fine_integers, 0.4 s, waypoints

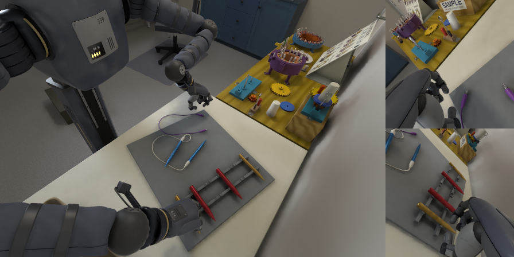R 565 -263 51, 16 1 -99, 47 88 8, 8, tips 18 31 106, 18 64 108, 7 43 74, -10 41 66, -22 39 60. L 406 178 37, 6 -5 -100, -60 -80 0, 16, tips 17 -25 107, 17 -69 108, 6 -43 74, -10 -40 66, -21 -39 59. Base. Camera 607 -390 603, -24 60 -76, 89 44 7
56535,-26293,5057,7324,28952,704,790,1759,3059,10596,1768,6382,10768,658,4316,7365,-1004,4053,6589,-2151,3853,5969,40647,17782,3676,29517,-9935,1193,1616,1712,-2484,10656,1703,-6870,10771,614,-4331,7434,-971,-4018,6587,-2136,-3894,5937,0,0,0

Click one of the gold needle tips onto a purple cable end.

56536,-26304,5055,7324,28952,708,791,1763,3064,10595,1756,6379,10732,655,4367,7363,-1010,4039,6509,-2123,3857,5980,40604,18014,3505,29562,-9745,989,1616,1682,-2468,10597,1697,-6875,10774,614,-4336,7449,-972,-4020,6602,-2115,-3895,5939,-1,0,1
